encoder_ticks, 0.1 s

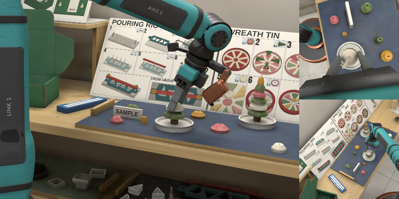R joints 43 -6 116 17 86 45, 445 -267 83, 1 39 -92, 100 -3 0, 51. Camera -841 -635 432, 92 32 -25, 34 -94 4
2536,1985,3364,2245,3021,2563,51

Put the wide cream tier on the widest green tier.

2536,1987,3368,2246,3017,2561,60
